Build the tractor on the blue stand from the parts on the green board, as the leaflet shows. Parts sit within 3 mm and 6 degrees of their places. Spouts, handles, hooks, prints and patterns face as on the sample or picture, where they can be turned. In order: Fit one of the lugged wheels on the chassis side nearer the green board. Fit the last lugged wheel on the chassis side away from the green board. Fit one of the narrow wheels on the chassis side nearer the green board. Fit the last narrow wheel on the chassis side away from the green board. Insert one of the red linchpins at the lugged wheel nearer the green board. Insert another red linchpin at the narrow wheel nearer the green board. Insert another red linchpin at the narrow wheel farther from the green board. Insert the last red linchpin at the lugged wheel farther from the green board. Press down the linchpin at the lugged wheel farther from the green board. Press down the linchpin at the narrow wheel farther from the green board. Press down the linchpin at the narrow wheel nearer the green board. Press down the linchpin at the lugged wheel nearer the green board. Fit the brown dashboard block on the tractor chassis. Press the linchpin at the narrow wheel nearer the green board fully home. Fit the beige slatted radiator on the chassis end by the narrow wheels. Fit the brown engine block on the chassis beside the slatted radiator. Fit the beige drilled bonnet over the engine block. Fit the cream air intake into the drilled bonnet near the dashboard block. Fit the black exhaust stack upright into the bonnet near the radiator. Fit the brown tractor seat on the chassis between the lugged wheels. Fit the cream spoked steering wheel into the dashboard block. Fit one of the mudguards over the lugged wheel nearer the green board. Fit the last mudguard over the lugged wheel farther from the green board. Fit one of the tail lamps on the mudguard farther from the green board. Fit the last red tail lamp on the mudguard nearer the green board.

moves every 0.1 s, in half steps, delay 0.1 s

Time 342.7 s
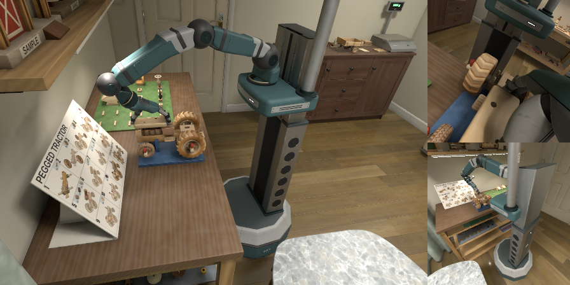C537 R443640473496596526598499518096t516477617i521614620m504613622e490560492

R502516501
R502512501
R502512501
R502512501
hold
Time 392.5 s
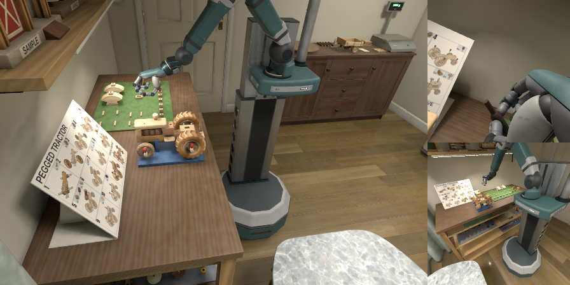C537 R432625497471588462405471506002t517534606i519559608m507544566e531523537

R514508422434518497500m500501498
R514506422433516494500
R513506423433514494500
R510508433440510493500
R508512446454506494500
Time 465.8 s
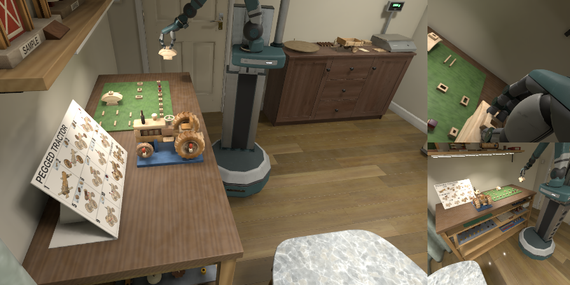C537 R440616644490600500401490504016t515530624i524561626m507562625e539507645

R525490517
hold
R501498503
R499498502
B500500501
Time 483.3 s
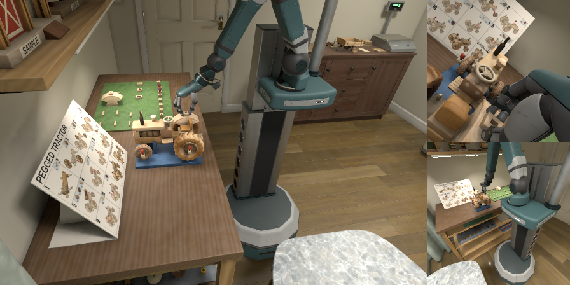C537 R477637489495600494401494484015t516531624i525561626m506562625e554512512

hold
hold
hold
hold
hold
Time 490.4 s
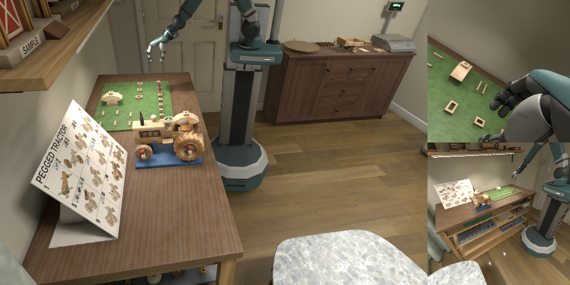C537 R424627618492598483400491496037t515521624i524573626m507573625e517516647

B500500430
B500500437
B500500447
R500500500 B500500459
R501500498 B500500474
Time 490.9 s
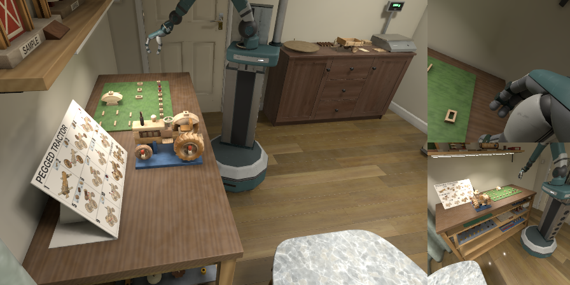C537 R415627653488598485403491521037t515521624i524573626m507573625e512516658

B500500489
R501498498
hold
R500500500
hold
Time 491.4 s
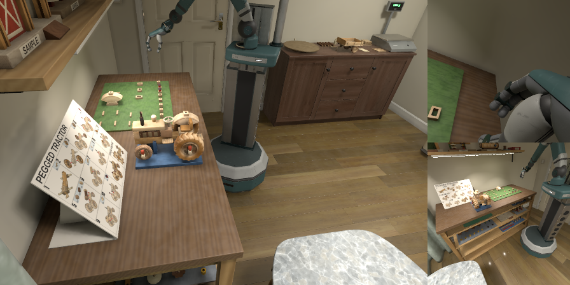C537 R414627659487598486404491525037t515521624i524573626m507573625e511516660

hold
hold
R487504477500496500500t500498500i499502500m500502500
R473510452500490500500
R460516425500484500500
R451518409500482500500
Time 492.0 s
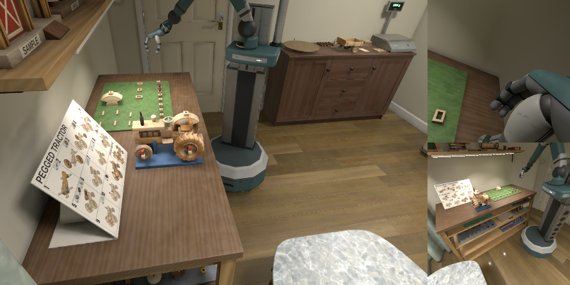C537 R412628655488598485403491522039t515520624i524574626m507574625e509517659

R447518402500482500500
R445518399500482500500
R446520397499484502500
R447520395499484502500
R448520396499484502500
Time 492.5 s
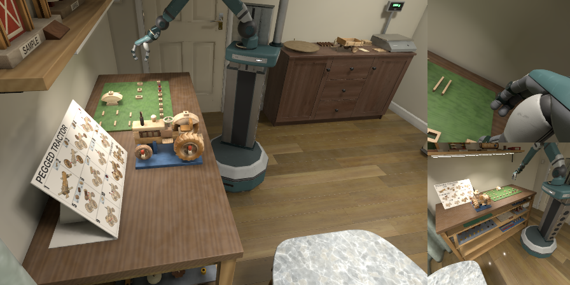C537 R398633630491598484401492506040t515519624i523574626m507575625e497526650

R446518397499486502500
R445518399499486502500
R446520397500486500500
R447520398500488500500
R447520398499488502500
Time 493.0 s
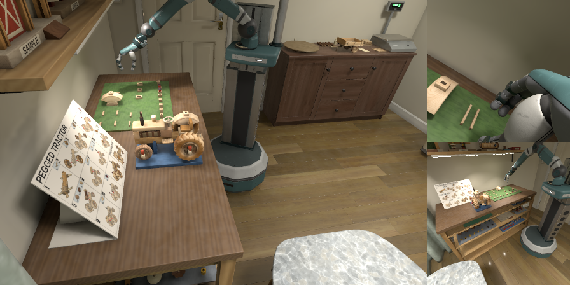C537 R384638604493598483401492492040t515519624i523574626m507575625e486541639

R448520401499488502500
R450522406499490502500
R457532419499492502500
R465542437499494502500
R480546465
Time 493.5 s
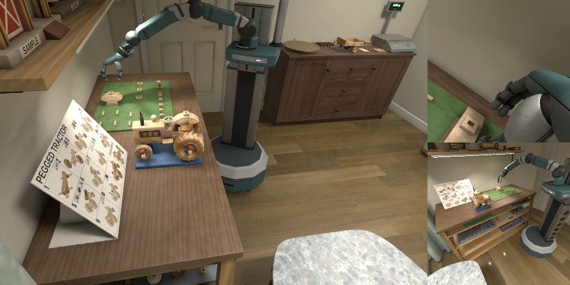C537 R371644579495598482402492482040t515519624i523574626m507575625e478565628

R492540489
R500524500
hold
hold
hold
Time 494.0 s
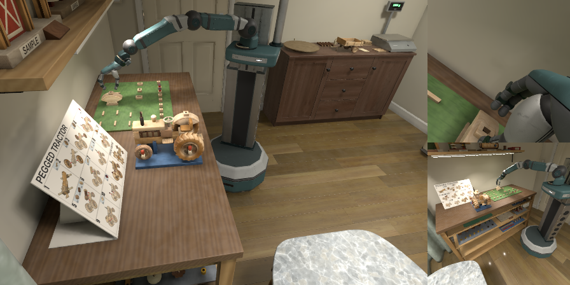C537 R368653575495598482402492481040t515519624i523574626m507575625e476576625

hold
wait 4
R497514501
R497528501
R499534502
R500524500
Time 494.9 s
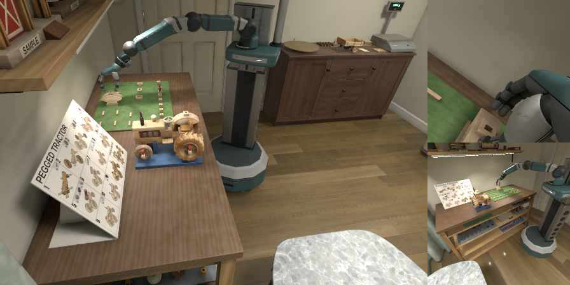C537 R368656575495598482402492481040t515519624i523574626m507575625e476579625

R500514500
R500504500
hold
hold
Rt500505500i500494500m500495500
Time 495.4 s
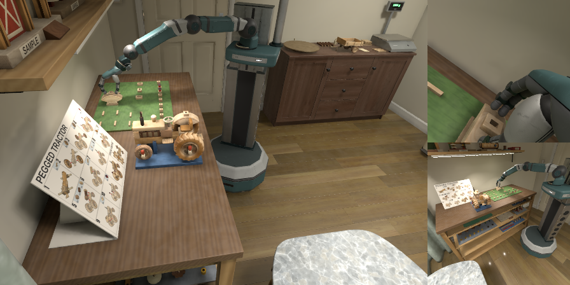C537 R368659575495598482402491481040t515519624i523574626m507575625e475581625

hold
Rt500505500i500494500
Rt500504500i500494500m500495500
Rt500503500i500494500
Rt500503500i500494500m500495500
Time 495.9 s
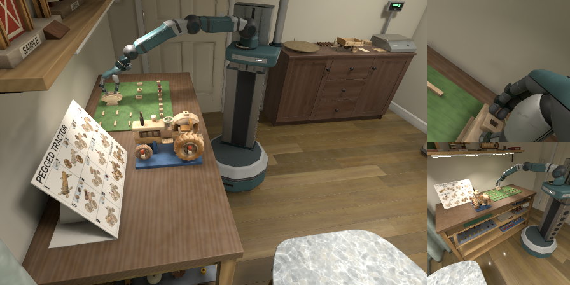C537 R368659575495598482402491481027t515525624i523566626m507568625e475581625

Rt500504500i500494500m500495500
Rt500504500i500494499m500495500
Rt500499500i500499499m500495500
Rm500495500
Rt500506499i500496499m500499499
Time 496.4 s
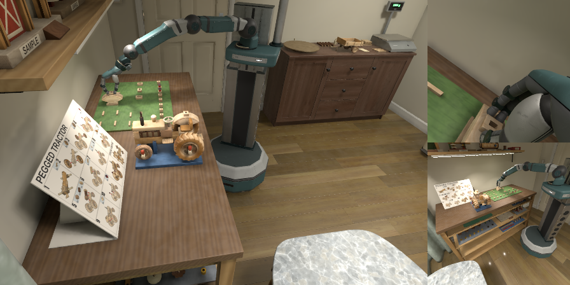C537 R368659575495598482402491481020t515526625i524561625m507561625e475581625

Rt501516496i499492498m499496498
Rt502525493i498488497m499493496
Rt502525492i498487496m499491496
Rm500490495
Ri498486495
R500498500
R500484500m499490496
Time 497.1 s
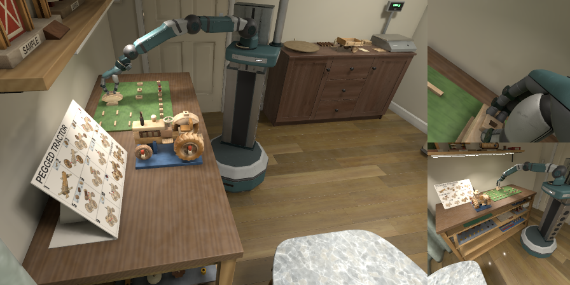C537 R368659575495598482402491481016t515529624i525560626m507561625e475581625

R502466501
R505448507505496498500
R513438518515488497500
R529444540531472493500
R544458559542458488500
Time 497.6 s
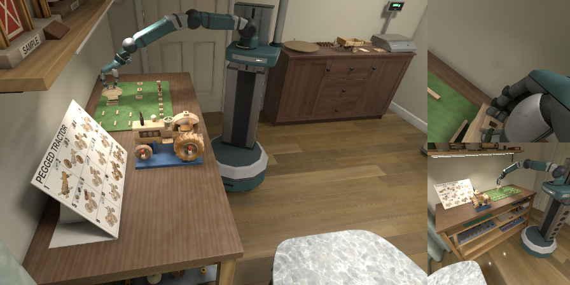C537 R369650577497599486403494477016t514529624i525559626m507561625e476573626

R551468570547450484500t504524491
R555472572546446481500
R556474574543444478500
R555474576540442476500
R555474576535440476500
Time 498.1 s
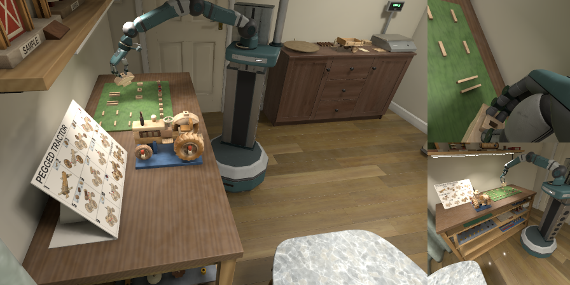C537 R383641596507596526423522441016t515529624i525560626m507561625e479558631

R557474577532438474500
R558474578528436472500
R557474580523436469500
R558474583519436467500
R559474585513436466500
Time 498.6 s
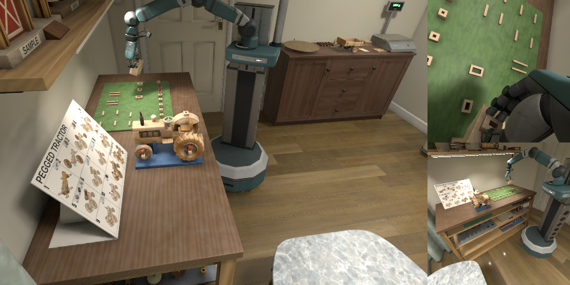C537 R397633617503584555472553420016t515529624i525560626m507561625e482549636

R562472584510436464500
R563470587504436462500
R562470589498438461500t505524492i496486495
R561470591492440460500
R563470592486442459500
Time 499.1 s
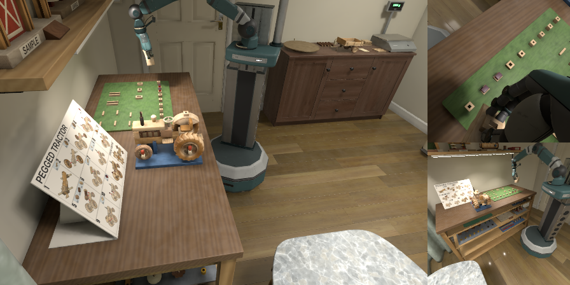C537 R413626640494580559536557426016t515529624i524560626m507561625e485541645

R563468592479444458500
R562466593474448459500
R562468593467450460500
R560468592461456462500
R556470586458462464500
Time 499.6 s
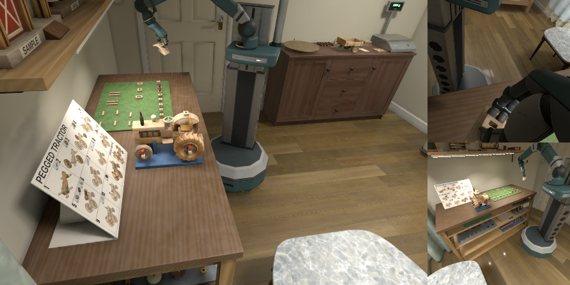C537 R429618664499592539583523449016t517529624i523560626m506560625e488535657

R543476568463474472500t502524492i498485494m499492496
R531484548472482481500
R515492524485492490500
R506498505
hold
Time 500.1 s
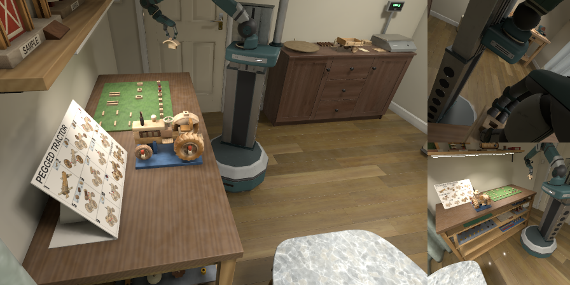C537 R440613680513598512594492467016t516529624i523560626m506560625e489535667

hold
hold
hold
B500500503
B500500513
B500500529
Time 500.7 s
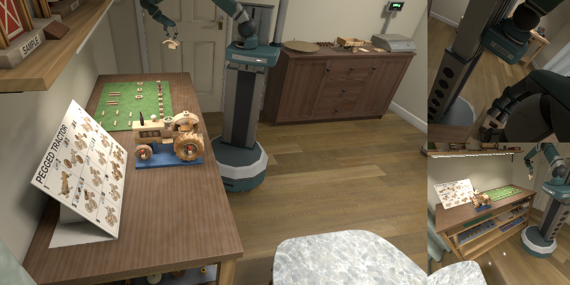C537 R440613679513598513594492467016t516528624i523560626m506560625e488535667

B500500545
R499500497500498500500t501524492m500493497 B500500557
B500500566
R501498498 B500500571
R501498498 B500500575
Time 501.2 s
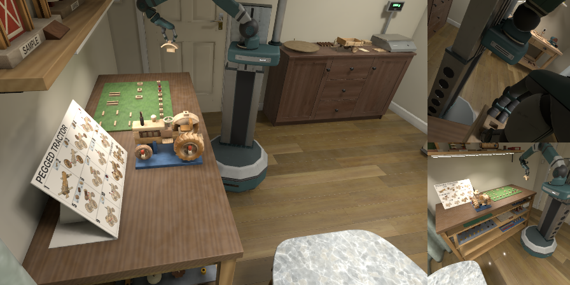C537 R440613659511598514598492484016t514529624i523560626m506560625e490536655

B500500574
B500500570
B500500562
R502500501500500500500 B500500552
R501500503 B500500540
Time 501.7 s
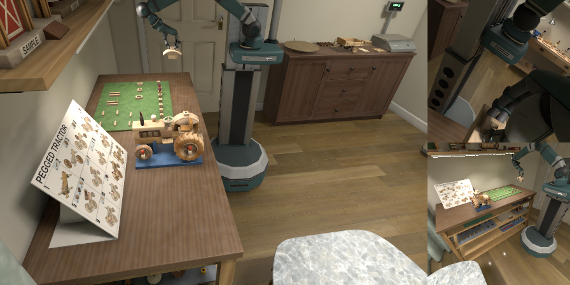C537 R447613629507598517599492510016t514529624i523559625m506561625e497536638

B500500525
hold
R498500504t504524492 B504500501
B511500499
B519500499
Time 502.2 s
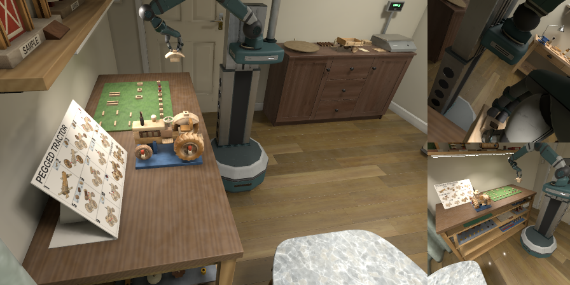C537 R451613620505598517598492518016t514529624i523559625m506561625e500536633

B526500499
B534500499
B540500500
B546500500
B552500500
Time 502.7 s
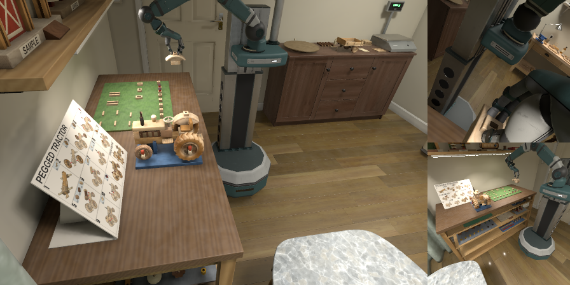C537 R454613606505598517598492517016t514529624i523559625m506561625e502536619

B558500499
B562500499
B566500499
B569500499
B572500499
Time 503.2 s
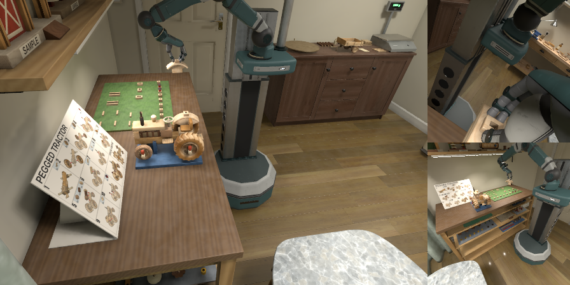C537 R459613576505598517598492517016t514529624i523559625m506561625e508536589

Rt505524492i498485494 B573500499
B574500499
B574500499
B574500500
B572500500
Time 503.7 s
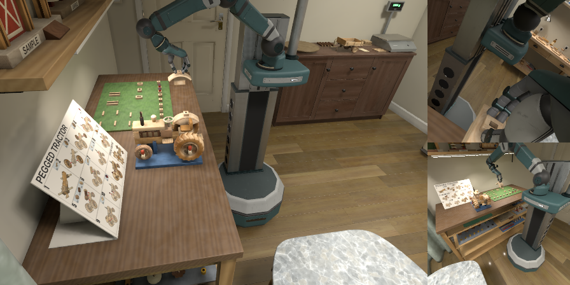C537 R466613539506598517598492517016t515529624i523559625m506561625e515536551

B571500499
B567500499
B564500499
B559500500
B555500499
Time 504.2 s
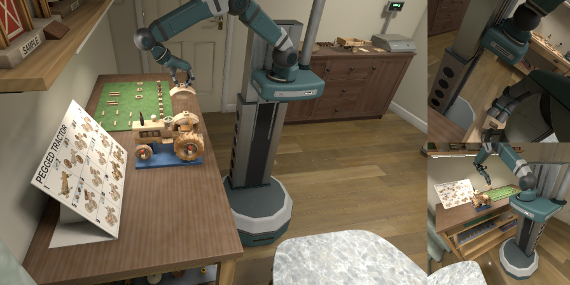C537 R473613503506598517598492517016t515529624i523559625m506561625e522536515

B549500499
B543500499
B536500500
B529500500
B522500500
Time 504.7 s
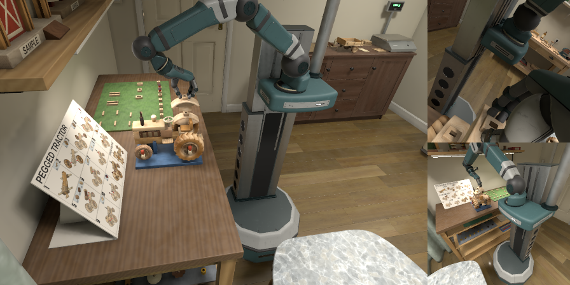C537 R478613478506598517598492517016t515529624i523559625m506561625e526536491

B515500500
B508500500
hold
hold
hold
